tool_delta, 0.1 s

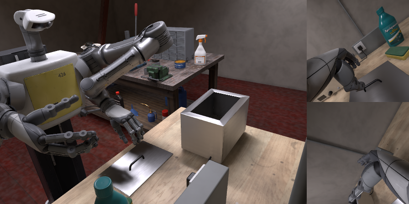R -179 238 430, 88 -10 46, 46 42 -78, 104, tips 9 -10 133, 25 112 135, 7 113 135, -11 113 131. L -127 503 692, 31 92 -26, -71 40 58, 55, tips 13 -15 134, 25 -86 135, 7 -86 135, -11 -86 131. Camera 1467, -4 45 89, 100 8 0

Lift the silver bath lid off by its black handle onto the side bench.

R500500500500500500500 L500487468500500500501t500500500i500500500m500501500r500500500
